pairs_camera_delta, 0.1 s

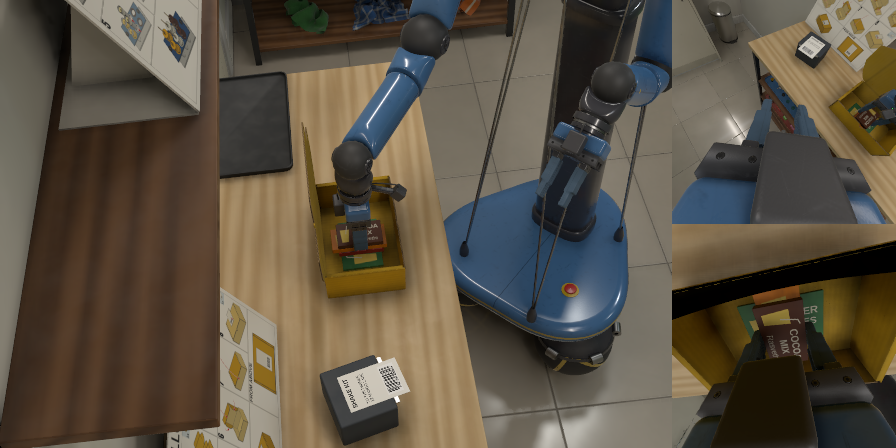R 48 17 1943, 8 62 78, -9 -77 63, 57. L 389 -52 1659, -45 89 9, -77 -44 45, 35. Base. Camera 1580, -8 -62 -78

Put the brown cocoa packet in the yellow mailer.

R: position x=+0 y=+1 z=+0 grip=+10 | base forward=+0 left=+0 turn_left=+0.0
